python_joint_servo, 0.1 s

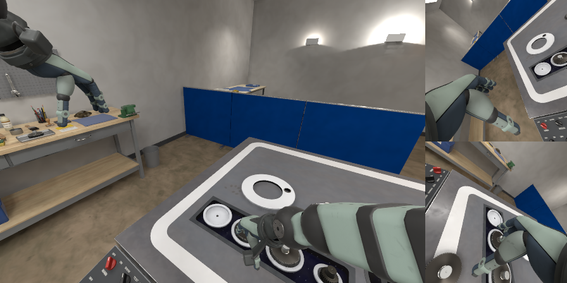R joints 159 -4 24 117 -4 -5 -6, 461 4 196, -4 7 -100, 85 53 0, 60, tips 13 -11 103, 13 88 104, 5 37 63, -8 34 56. L joints 170 12 -40 49 -82 -69 45, 433 359 538, 0 0 -100, -100 0 0, 81, tips 13 10 103, 18 -89 104, 3 -89 105, -11 -90 102. Torso joints 726. Base. Camera 143 22 642, 88 20 -42, 22 -97 0
right.servo_j([2.767, -0.074, 0.419, 2.047, -0.078, -0.091, -0.113])
right.gripper.move(0.060)
right.move_thumb(0.013, -0.011, 0.103)
right.move_index(0.013, 0.088, 0.104)
right.move_middle(0.005, 0.037, 0.063)
right.move_ring(-0.008, 0.034, 0.056)
left.servo_j([2.967, 0.205, -0.692, 0.854, -1.427, -1.198, 0.787])
left.gripper.move(0.081)
left.move_thumb(0.013, 0.010, 0.103)
left.move_index(0.018, -0.089, 0.104)
left.move_middle(0.003, -0.089, 0.105)
left.move_ring(-0.011, -0.090, 0.102)
torso.move(0.726)
base.move(0.000, 0.000, 0.000)

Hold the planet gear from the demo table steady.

right.servo_j([2.782, -0.067, 0.451, 2.178, -0.040, 0.023, -0.167])
right.move_thumb(0.013, -0.010, 0.103)
right.move_index(0.014, 0.089, 0.104)
left.servo_j([2.965, 0.200, -0.704, 0.858, -1.432, -1.185, 0.786])
torso.move(0.727)
